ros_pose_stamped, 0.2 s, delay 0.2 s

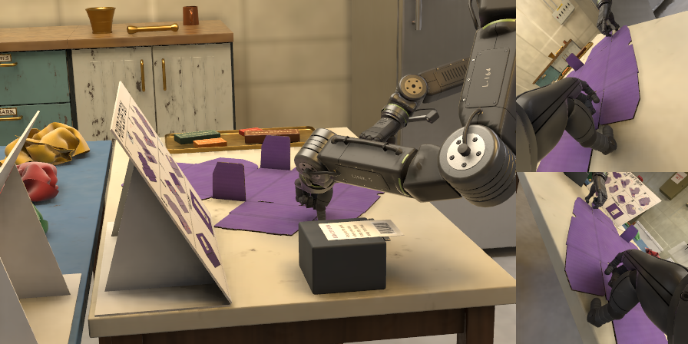R 395 -187 3, 9 18 -98, 42 89 20, 29, tips 12 11 90, 13 68 91, 5 36 63, -9 34 55, -18 32 50. L 396 184 3, 9 -19 -98, -41 89 -21, 28, tips 12 -11 90, 13 -67 91, 5 -37 63, -8 -33 55, -18 -33 50. Base. Camera -104 1609 497, 39 -89 -26, -92 -39 -3
right_pose: {position: {x: 0.3947, y: -0.1872, z: 0.0033}, orientation: {x: 0.216, y: 0.971, z: 0.100, w: 0.022}}
right_gripper: {position: 0.0287}
right_thumb: {thumb_x: 0.0124, thumb_y: 0.0108, thumb_z: 0.0905}
right_index: {index_x: 0.0131, index_y: 0.0680, index_z: 0.0911}
right_middle: {middle_x: 0.0049, middle_y: 0.0362, middle_z: 0.0628}
right_ring: {ring_x: -0.0085, ring_y: 0.0339, ring_z: 0.0551}
right_little: {little_x: -0.0179, little_y: 0.0323, little_z: 0.0498}
left_pose: {position: {x: 0.3961, y: 0.1836, z: 0.0033}, orientation: {x: -0.215, y: 0.971, z: -0.101, w: 0.024}}
left_gripper: {position: 0.0283}
left_thumb: {thumb_x: 0.0123, thumb_y: -0.0114, thumb_z: 0.0904}
left_index: {index_x: 0.0130, index_y: -0.0675, index_z: 0.0914}
left_middle: {middle_x: 0.0050, middle_y: -0.0371, middle_z: 0.0625}
left_ring: {ring_x: -0.0081, ring_y: -0.0335, ring_z: 0.0552}
left_little: {little_x: -0.0180, little_y: -0.0328, little_z: 0.0505}
base: {forward: 0.0000, left: 0.0000, turn_left: 0.000}

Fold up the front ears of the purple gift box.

right_pose: {position: {x: 0.3953, y: -0.1787, z: 0.0017}, orientation: {x: 0.216, y: 0.971, z: 0.102, w: 0.022}}
right_gripper: {position: 0.0281}
right_thumb: {thumb_x: 0.0127, thumb_y: 0.0111, thumb_z: 0.0901}
right_middle: {middle_x: 0.0049, middle_y: 0.0362, middle_z: 0.0626}
right_ring: {ring_x: -0.0085, ring_y: 0.0339, ring_z: 0.0548}
right_little: {little_x: -0.0177, little_y: 0.0323, little_z: 0.0498}
left_pose: {position: {x: 0.3966, y: 0.1753, z: 0.0029}, orientation: {x: -0.215, y: 0.971, z: -0.102, w: 0.024}}
left_gripper: {position: 0.0291}
left_thumb: {thumb_x: 0.0143, thumb_y: -0.0104, thumb_z: 0.0904}
left_index: {index_x: 0.0131, index_y: -0.0674, index_z: 0.0910}
left_ring: {ring_x: -0.0081, ring_y: -0.0336, ring_z: 0.0551}
left_little: {little_x: -0.0178, little_y: -0.0328, little_z: 0.0506}
base: {forward: -0.0001, left: 0.0000, turn_left: 0.000}
